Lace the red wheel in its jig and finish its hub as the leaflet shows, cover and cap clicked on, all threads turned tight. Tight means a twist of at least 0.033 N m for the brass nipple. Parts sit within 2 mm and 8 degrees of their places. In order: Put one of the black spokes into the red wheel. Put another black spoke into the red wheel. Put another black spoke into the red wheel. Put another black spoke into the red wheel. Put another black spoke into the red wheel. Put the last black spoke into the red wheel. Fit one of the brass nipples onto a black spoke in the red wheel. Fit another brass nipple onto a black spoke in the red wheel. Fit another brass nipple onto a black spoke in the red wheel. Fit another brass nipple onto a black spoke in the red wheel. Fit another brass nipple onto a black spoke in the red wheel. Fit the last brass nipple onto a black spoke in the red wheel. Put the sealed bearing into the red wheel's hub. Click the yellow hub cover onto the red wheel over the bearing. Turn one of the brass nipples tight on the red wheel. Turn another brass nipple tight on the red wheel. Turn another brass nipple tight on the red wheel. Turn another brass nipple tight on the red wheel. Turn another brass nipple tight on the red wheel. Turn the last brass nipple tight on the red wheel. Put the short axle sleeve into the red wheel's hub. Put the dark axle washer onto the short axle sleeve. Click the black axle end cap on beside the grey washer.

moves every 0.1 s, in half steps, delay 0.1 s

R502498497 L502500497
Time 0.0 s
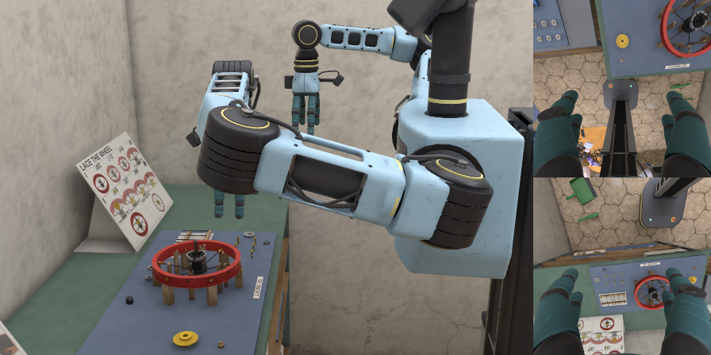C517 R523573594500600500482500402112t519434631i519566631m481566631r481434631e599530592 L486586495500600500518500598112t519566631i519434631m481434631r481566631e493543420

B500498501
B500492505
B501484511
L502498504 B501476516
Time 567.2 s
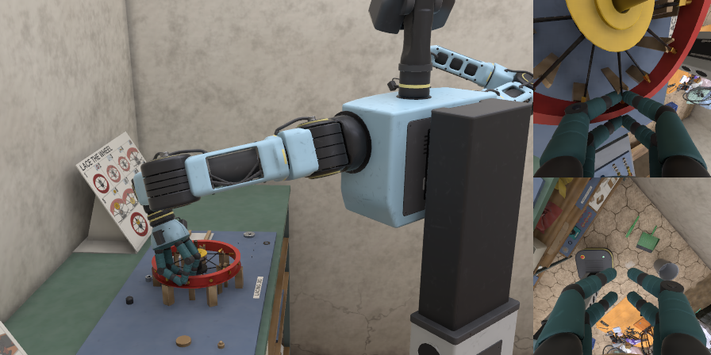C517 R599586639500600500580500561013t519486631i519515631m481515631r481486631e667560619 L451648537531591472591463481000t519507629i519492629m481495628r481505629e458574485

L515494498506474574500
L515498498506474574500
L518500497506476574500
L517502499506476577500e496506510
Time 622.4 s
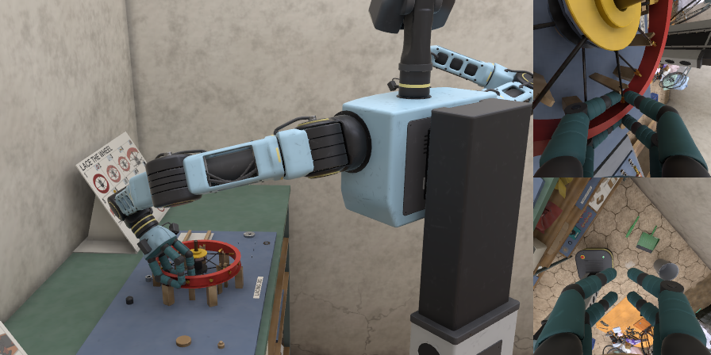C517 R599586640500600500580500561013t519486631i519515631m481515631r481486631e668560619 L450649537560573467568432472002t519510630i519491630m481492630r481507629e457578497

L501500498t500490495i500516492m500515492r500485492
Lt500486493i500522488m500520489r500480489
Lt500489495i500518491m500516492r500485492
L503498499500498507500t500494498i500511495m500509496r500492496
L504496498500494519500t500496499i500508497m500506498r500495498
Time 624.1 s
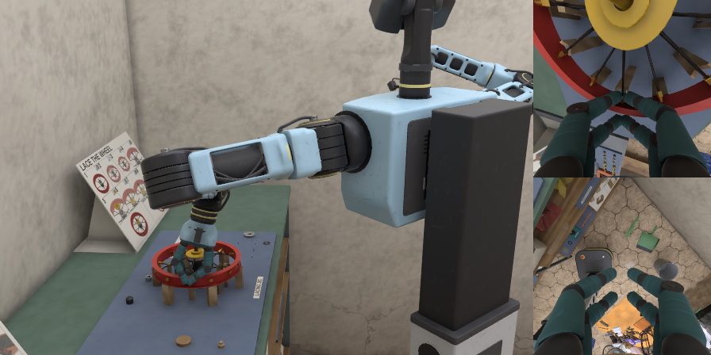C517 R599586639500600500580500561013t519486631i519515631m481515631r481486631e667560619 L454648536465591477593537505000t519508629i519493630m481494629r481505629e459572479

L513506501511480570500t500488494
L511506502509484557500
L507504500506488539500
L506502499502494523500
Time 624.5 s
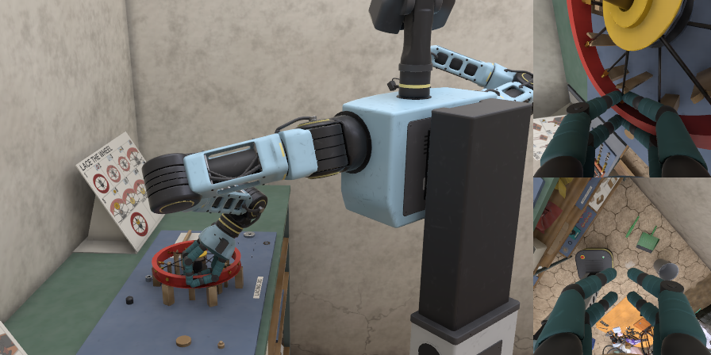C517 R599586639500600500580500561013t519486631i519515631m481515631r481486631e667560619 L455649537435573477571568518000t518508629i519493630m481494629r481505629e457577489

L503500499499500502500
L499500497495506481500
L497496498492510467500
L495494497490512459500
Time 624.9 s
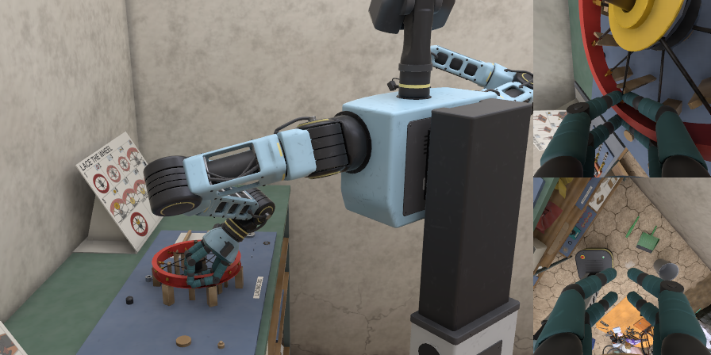C517 R599586639500600500580500561013t519486631i519515631m481515631r481486631e667560619 L455649537434572477569569519000t518508629i519493630m481494629r481505629e458577489

L497494498494510464500
Lt500493497i500516492m500512494r500488494
L501498498499504490500t500497499i500509495m500506497r500494497
hold
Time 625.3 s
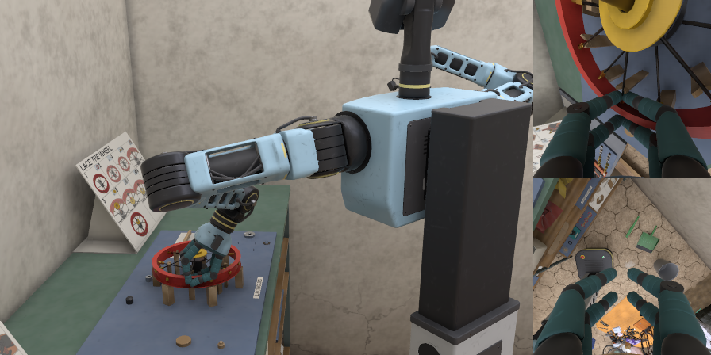C517 R599586639500600500580500561013t519486631i519515631m481515631r481486631e667560619 L455648537449583477583554512000t518508629i519493630m481494629r481505629e458573483

Lt500495498i500512494m500509496r500492496
Lt500493497i500515492m500512494r500489494
L501500498t500494497i500513494m500510495r500491495
Lt500498499i500504498m500503498r500497498
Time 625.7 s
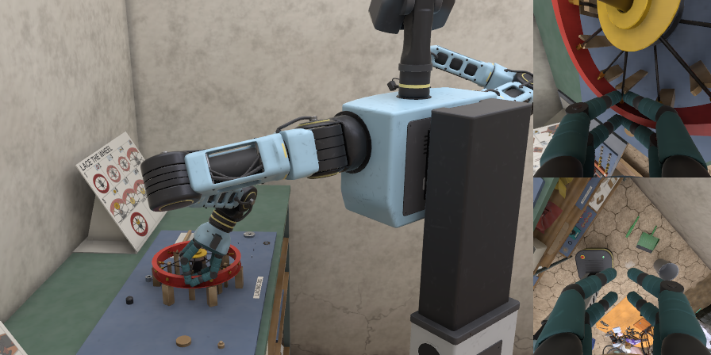C517 R599586639500600500580500561013t519486631i519515631m481515631r481486631e667560619 L455648537450584477584553511000t518508630i519492630m481494629r481505629e458573482

L501498498t500501500i500499500m500499500r500501500
L502494501497504489500t500502500i500498500m500498500r500502500
L499488502495508474500r500501500
L493486500493516444500t500502500i500498500m500498500r500502500
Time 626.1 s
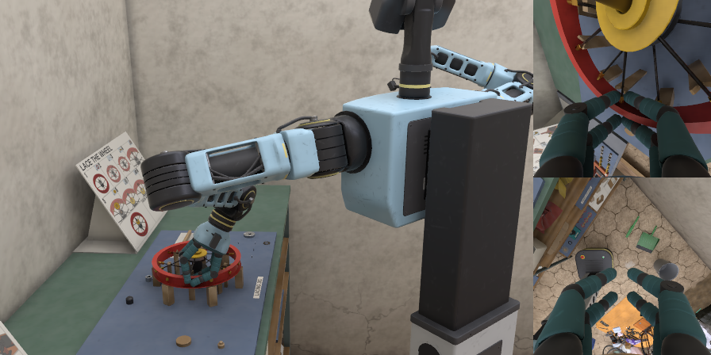C517 R599586640500600500580500561013t519486631i519515631m481515631r481486631e667560619 L455648537453585477586550510004t518510630i519490630m481492629r481507629e458573482

L484484499491524417500
L477488500492532396500m500497500r500503500
L470494503495536384500t500502501m500498501r500503501
L471502505499536380500i500499501m500497502r500504502
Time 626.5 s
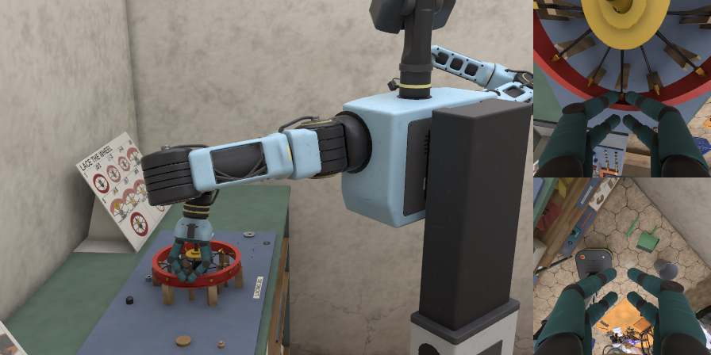C517 R600586639500600500580500561013t519486631i519515631m481515631r481486631e667560619 L453646536494596474600505494007t518511630i519488630m481490629r481509629e459570478

L475508506501534385500
L483512504504528403500
L493514500505522428500
L499510497503514453500
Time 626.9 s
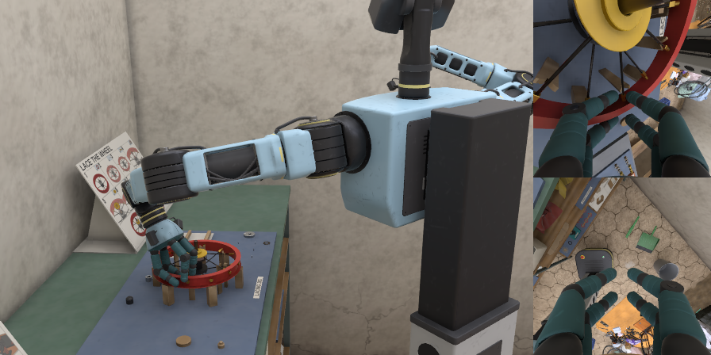C517 R599586640500600500580500561013t519486631i519515631m481515631r481486631e667560619 L450648537549582469579444476009t518513631i519487631m481487631r481512631e457573489

L503506495502508473500i500501500m500501500
L502504497500504488500t500498499i500505498m500506498r500495498
Li500505498
hold
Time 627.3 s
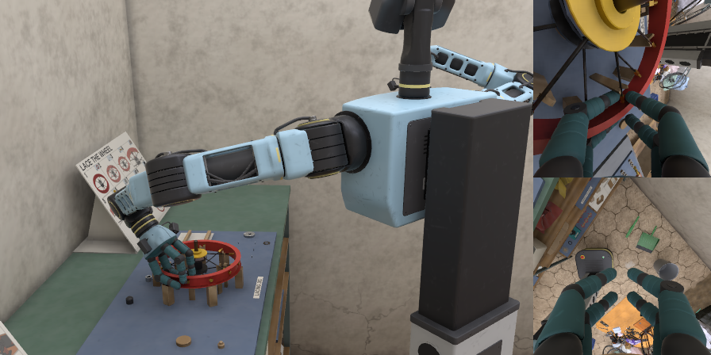C517 R600586639500600500580500561013t519486631i519515631m481515631r481486631e668560619 L450648537560573467567432472005t518512630i519490630m481490631r481511630e457577497

Lt500499500
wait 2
Lt500495498i500507497m500507497r500493497
Lt500490496i500515493m500515493r500485493
Lt500489495i500518491m500517491r500483492
Lt500495498i500510496m500508496r500492497
L502498497500498507500t500497499i500506497m500505497r500495498
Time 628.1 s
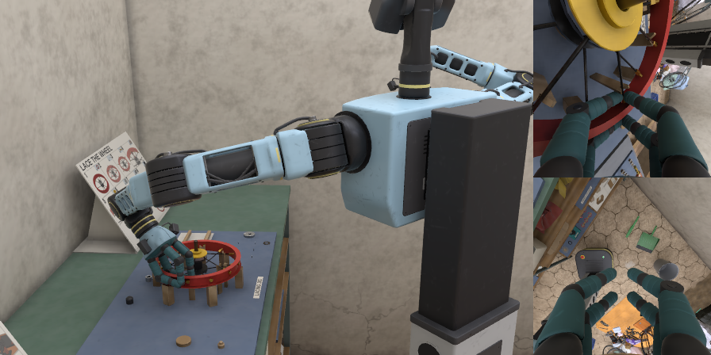C517 R599586640500600500580500561013t519486631i519515631m481515631r481486631e667560619 L450649537560573467568432472000t518509629i519493629m481495629r481506629e457577497

L504496498500494519500
L507494497498490537500m500506497
L509492496500484554500t500495498i500508496m500507497r500493497
L512492496501480567500
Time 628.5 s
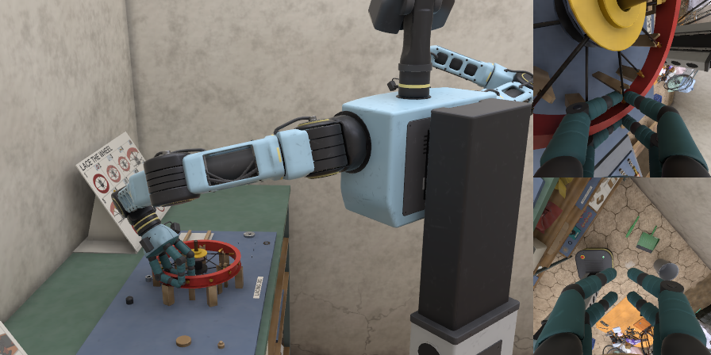C517 R599586640500600500580500561013t519486631i519515631m481515631r481486631e667560619 L450649537553578468575439474000t518510630i519493629m481494629r481506629e457576493

L515492495503476575500
L517494496505476576500t500494498i500509497m500509497r500492497
L518496497505476576500m500509496
L517498499505476576500t500493497i500511495m500511495r500490495
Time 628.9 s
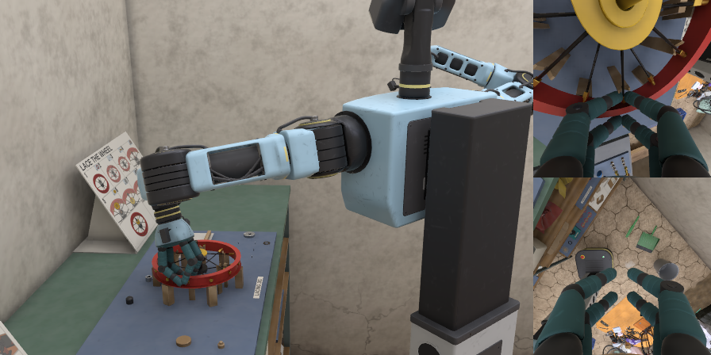C517 R600586639500600500580500561013t519486631i519515631m481515631r481486631e667560619 L451648536520594474596476485000t518510630i519493629m481494629r481506629e458571481

L517500499506474574500t500491496i500514492m500513493r500487493
L517502499507474575500t500490496i500517491m500516492r500485492e499504506
L517504499507476575500t500489495i500519489m500518490r500483490e492510524
L516506501509476576500t500488494i500521488m500520488r500481489e487518539
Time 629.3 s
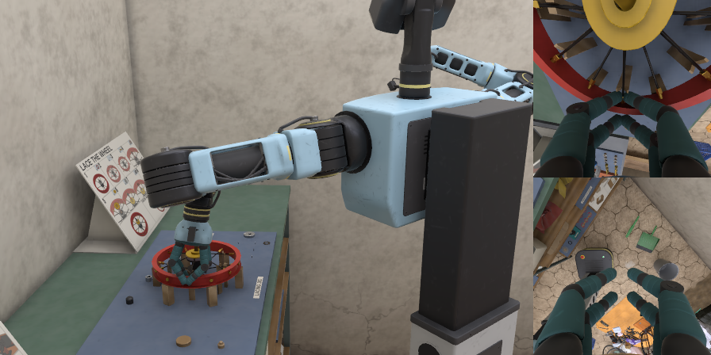C517 R599586639500600500580500561013t519486631i519515631m481515631r481486631e667560619 L453648536479595477598521500000t518509629i519493629m481494629r481505629e460570477

L516508501510478575500
L513508501511480570500
L512508500509484557500
L509506501506488539500
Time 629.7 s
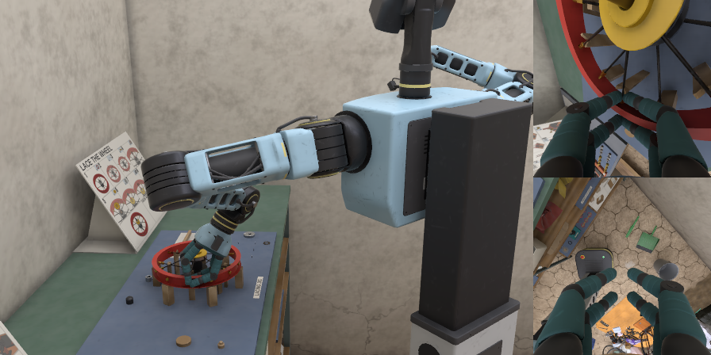C517 R599586639500600500580500561013t519486631i519515631m481515631r481486631e667560619 L455648536440577477575564516000t518508629i519493630m481495629r481505629e458576487

L506504499503494521500
L503502499497500501500
L498500499493506481500t501489495i500522487
L497498498491510469500
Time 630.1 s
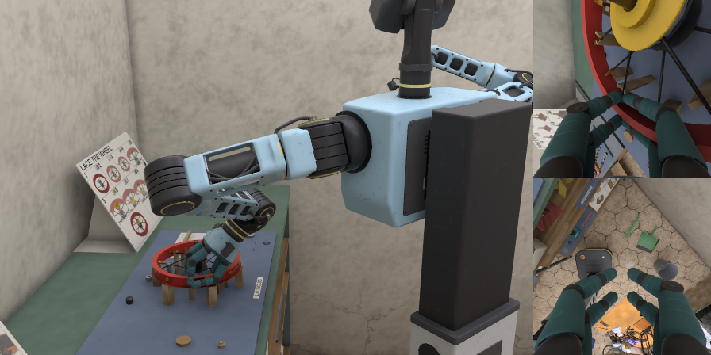C517 R599586639500600500580500561013t519486631i519515631m481515631r481486631e667560619 L455648537433570477567571521000t518508629i519493630m481495629r481505629e457578489

L495494497492512460500
L495496497494510464500
hold
L501498498499504490500t500494498i500516492m500512494r500488494
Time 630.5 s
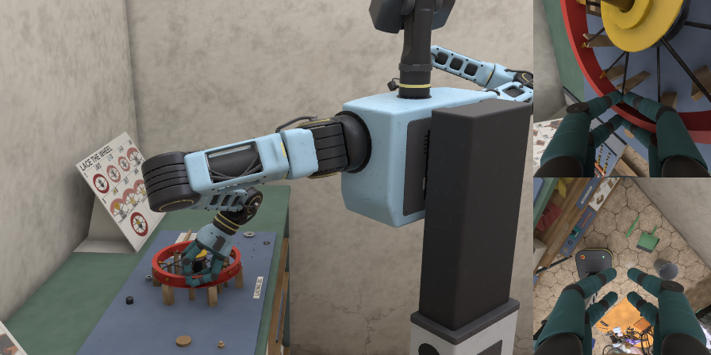C517 R599586639500600500580500561013t519486631i519515631m481515631r481486631e667560619 L455648537447581477581557513000t518508629i519493630m481495629r481505629e458574484

L501500498499502497500t500496498i500513493m500510495r500490495
Lt500494497i500516491m500512493r500488493
Lt500492496i500518490m500515492r500485492
hold
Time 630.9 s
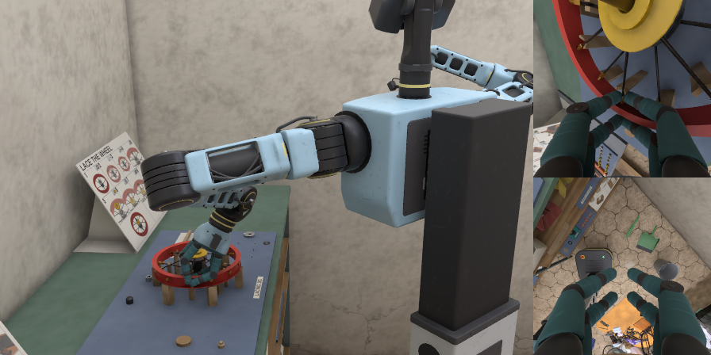C517 R599586639500600500580500561013t519486631i519515631m481515631r481486631e667560619 L454648537450584478584553512000t518508629i519493630m481494629r481505629e458573482

Lt500497499i500508497m500506497r500494497
Lt500501500i500499500m500499500r500501500
L503496499499504490500t500502500i500498500m500498500r500502500
L500490500496508476500t500501500i500500499m500499500r500501500
L493486500493514451500t500502500i500499499m500498500r500502500
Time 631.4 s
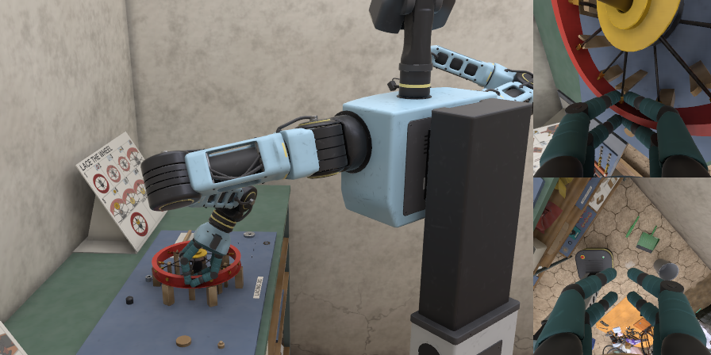C517 R599586640500600500580500561013t519486631i519515631m481515631r481486631e667560619 L455648537451584478585552511003t518509629i519490630m481493630r481507629e458573482

L486484500491524424500t500501500m500499500
L477488500490530399500r500501500
L473492502492536384500t501502502i500497502m500496502r500505502
L471500505497536380500r500504502
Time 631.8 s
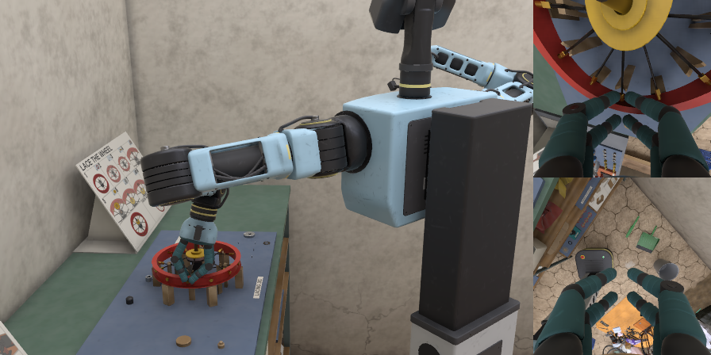C517 R600586639500600500580500561013t519486631i519515631m481515631r481486631e667560619 L453646536491596474600508495005t518511629i519489630m481491630r481509629e459569478

L474508507502536383500i500498501
L482512506503530401500m500498500
L493514500504522422500m500499500
L498510496504514448500
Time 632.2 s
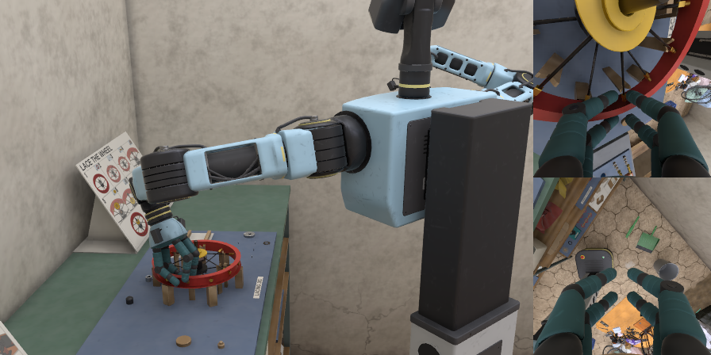C517 R599586640500600500580500561013t519486631i519515631m481515631r481486631e667560619 L450647537542585470584451478009t519513631i519487631m481488631r481512631e457573489

L500508496503508469500t500498500i500503500m500502500r500498500
Lt500497499i500504499m500505499r500495499
L502504497499502494500t500496499i500504499m500506498r500494498
Lt500499500i500499501m500501500r500499500
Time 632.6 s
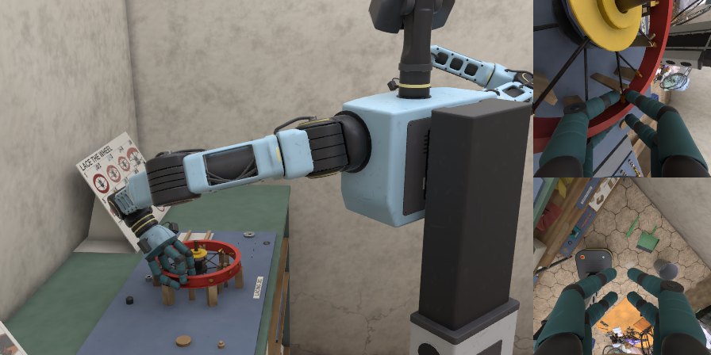C517 R600586639500600500580500561013t519486631i519515631m481515631r481486631e668560619 L450648537560573468568432472004t519511631i519491630m481490631r481510631e457577497

hold
hold
Lt499500500
Li500498501r500501500
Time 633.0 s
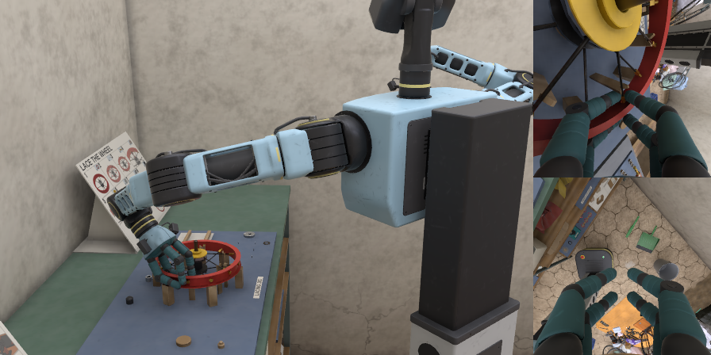C517 R600586640500600500580500561013t519486631i519515631m481515631r481486631e668560619 L450648537560573467567431472004t519511631i519491631m481491631r481509631e457577497

Li500497501
Lt500495500i500504501m500504500r500495500
Li500504500r500495500
Lt500499500i500505500m500505500
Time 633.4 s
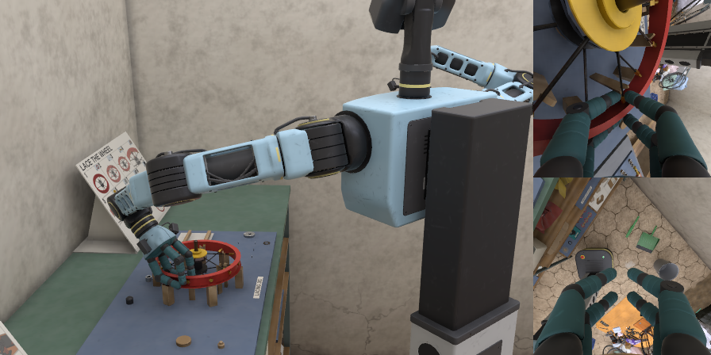C517 R600586640500600500580500561013t519486631i519515631m481515631r481486631e668560619 L450649537560573467567431472002t518510632i519491632m481492631r481508631e457577497

Lt500496498i500505498m500503499r500497499
Lt500490495i500514493m500512494r500488494
Lt500483492i500522487m500520488r500479488
L502500497501500506500t500482490i500524484m500523485r500477485
L504496498501496517500t500486493i500519489m500517490r500483490
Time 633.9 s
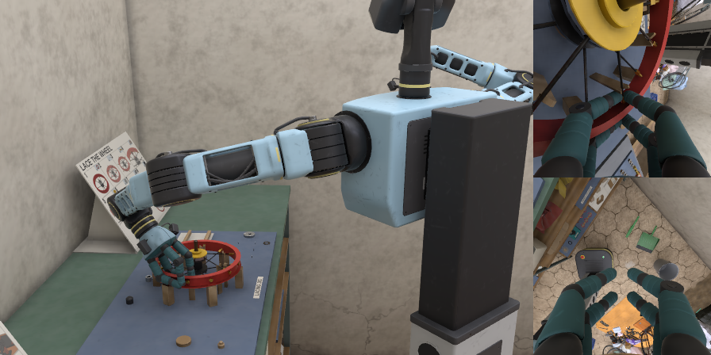C517 R599586639500600500580500561013t519486631i519515631m481515631r481486631e668560619 L450649537560573467567431472000t518508631i519494631m481495630r481505630e457577497

L507494497501490533500t500490495i500514492m500512493r500488493
L509492496499484551500t500488495i500517491m500515492r500485492
L512492496499480566500t500490496i500515493m500512494r500488494
L515492495501478574500t500492497i500511495m500509496r500491496
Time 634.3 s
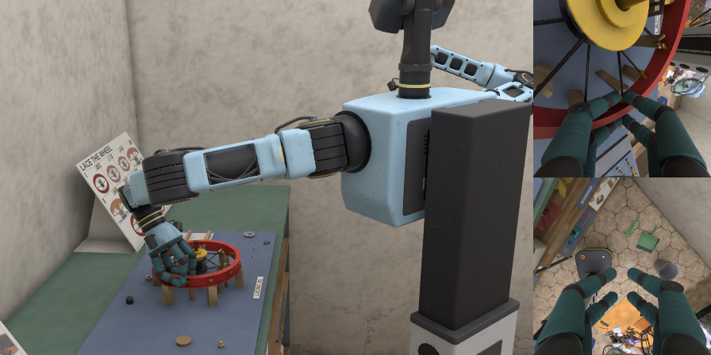C517 R599586639500600500580500561013t519486631i519515631m481515631r481486631e667560619 L451648537545584470582448477000t519508631i519493631m481495630r481505630e457574491

L515492498503476575500i500512494m500510495r500490495
L517494496505474576500
L515498498505474576500t500490495i500516492m500513493r500487493
L517500496505476576500t500488495i500518491m500515492r500485492
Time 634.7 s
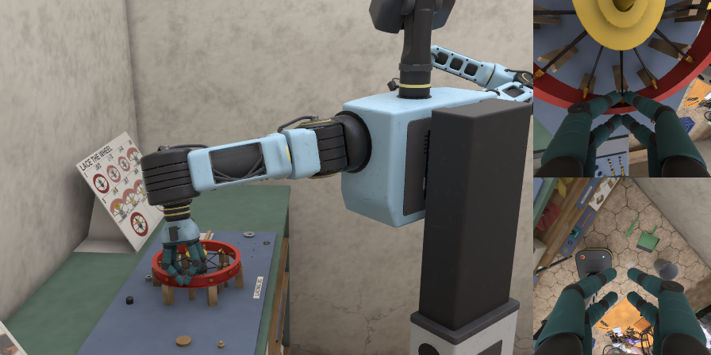C517 R599586639500600500580500561013t519486631i519515631m481515631r481486631e667560619 L452648536502597476600496492000t519508631i519493631m481494630r481506630e459570478

L517502499507476575500t500487494i500521489m500518490r500482490e499500502
L517502499509476576500t500486493i500523487m500520489r500480489
L514504500509476576500t500484492i500525485m500522487r500478487
L514506500509476576500
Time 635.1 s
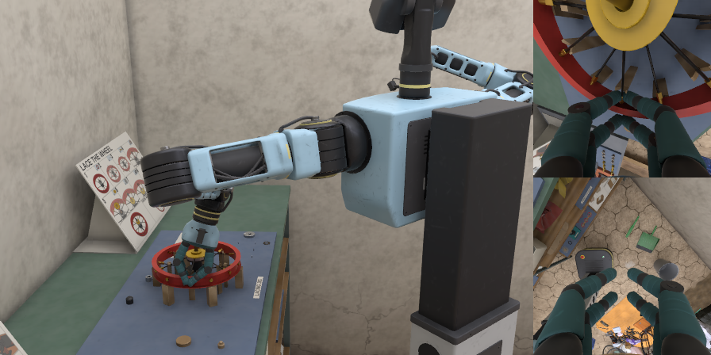C517 R599586639500600500580500561013t519486631i519515631m481515631r481486631e667560619 L454648536467592477594535504000t518507630i519493631m481495630r481505630e459570478

L513506501510478572500
L511506502510482560500t500485492
L509506501508488545500
L506504499505494526500t500486493i500524486m500520488r500480488
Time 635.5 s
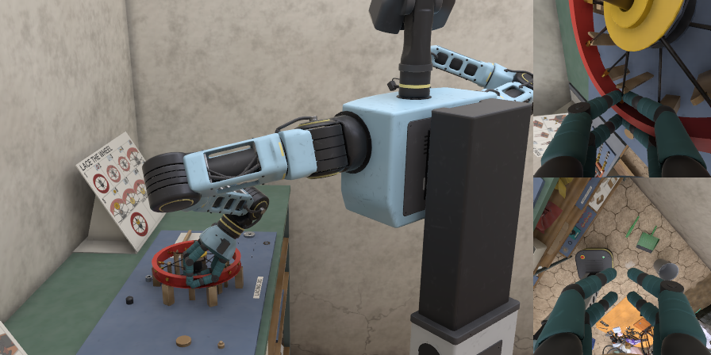C517 R599586640500600500580500561013t519486631i519515631m481515631r481486631e667560619 L455649537435572476569570519000t518507630i519493631m481495630r481505630e457577489

L504500498501500506500
L499498497496504483500t500485493i500525485m500521487r500478487
L497496498494508468500t501485492
L495494497492512460500t501486493i500524486m500520488r500480488
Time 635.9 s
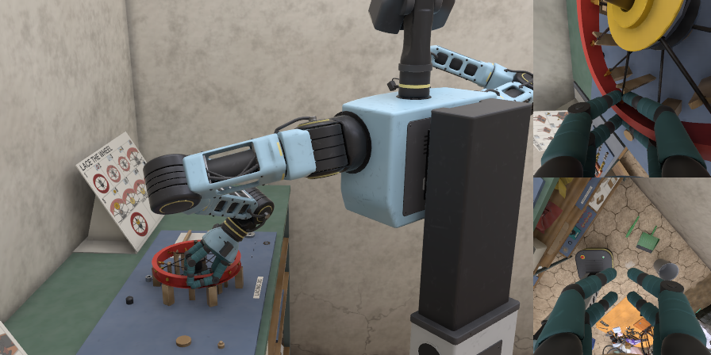C517 R599586640500600500580500561013t519486631i519515631m481515631r481486631e667560619 L455649537436573476571568519000t518507630i519493631m481495630r481505630e457577489

L497494498494512464500t500491496i500517491m500513493r500487493
L497496498497508475500t500494498i500512494m500508496r500491496
Li500513494
hold
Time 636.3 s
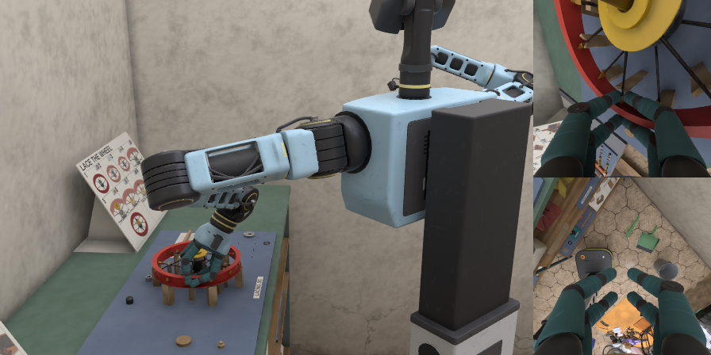C517 R599586639500600500580500561013t519486631i519515631m481515631r481486631e667560619 L454648537450583477584554512000t518508631i519492631m481494630r481506630e458573483

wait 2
Lt500496498i500508496m500506497r500494497
Lt500499500i500501500m500501500r500499500
Lt500502500i500498500m500498500r500502500
Lt500504500i500496500m500496500r500504500
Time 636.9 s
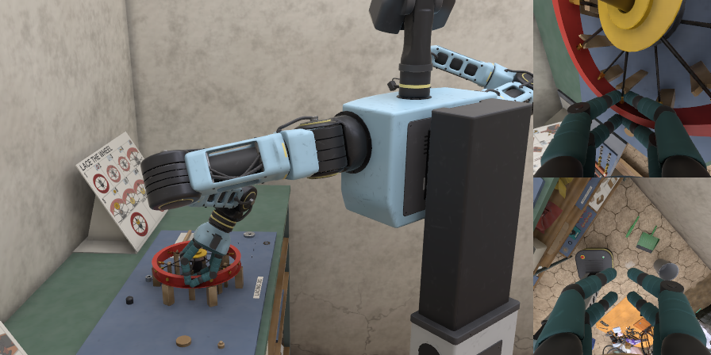C517 R599586639500600500580500561013t519486631i519515631m481515631r481486631e667560619 L454648537450584477584553512001t518509631i519491632m481493630r481506631e458573482

hold
Lt500503500r500503500
Lt500501500i500498500m500498500r500503500
Lm500498500
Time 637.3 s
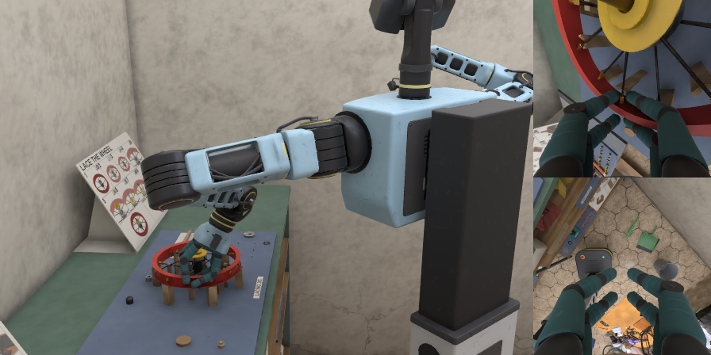C517 R599586640500600500580500561013t519486631i519515631m481515631r481486631e667560619 L454648537450584477584553512009t518513631i519488631m481489630r481511631e458573482

L501498498499502497500
L502492501498504485500
L497488501493510465500t500502500i500498500m500498501r500502501
L490484501492520436500m500498501
L482486498490528409500
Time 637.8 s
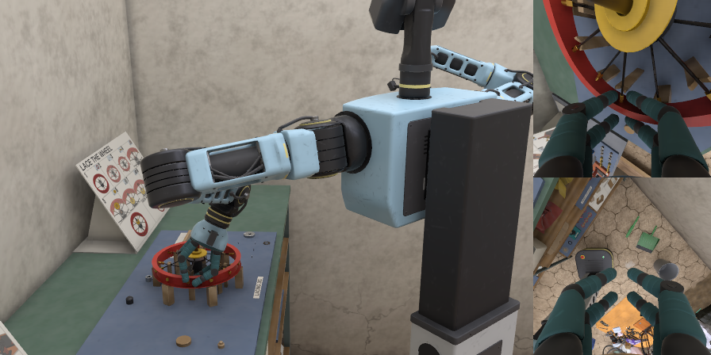C517 R599586640500600500580500561013t519486631i519515631m481515631r481486631e667560619 L455647537460589477590543507011t518513631i519486631m481488631r481512631e458572481

L474490500493534390500m500498500r500502500
L470496503496536382500t500498500i500501500m500501500r500500499
L472502506499536380500m500501500r500499500
L478510505502532391500m500501500r500499500
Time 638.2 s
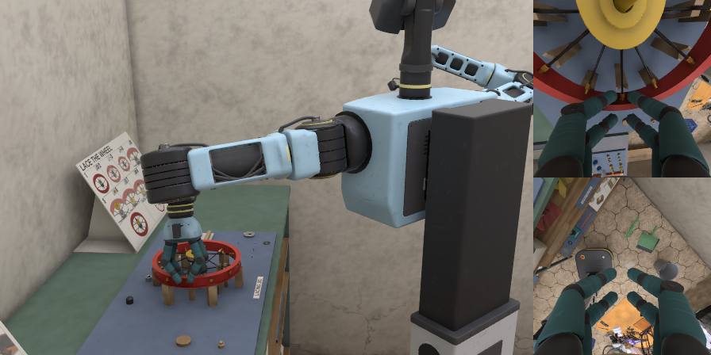C517 R599586639500600500580500561013t519486631i519515631m481515631r481486631e667560619 L452646536515595473597481487012t518514631i519486631m481487631r481514631e459569479

L486514503504526411500i500501500
L496512500505518435500
L499508497504512460500
L502506497502508478500t500498499i500503499m500503499r500497499
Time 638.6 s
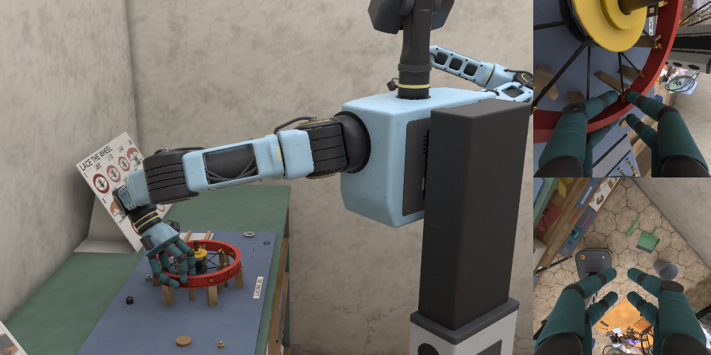C517 R599586640500600500580500561013t519486631i519515631m481515631r481486631e667560619 L450648537556576468572436474009t518512631i519487631m481487631r481513631e456575494

L502504497t500496499i500505498m500505498r500494498
Lm500505498
Li500503499
Lm500503499
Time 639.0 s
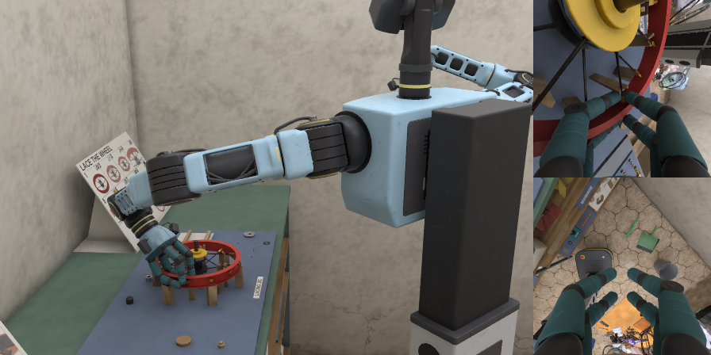C517 R599586640500600500580500561013t519486631i519515631m481515631r481486631e668560619 L450648537560573467567431472002t518510630i519491630m481491630r481508630e457577497

Lm500502500
Lt500498499r500499500
hold
Lt500497499i500503499m500502499r500497499
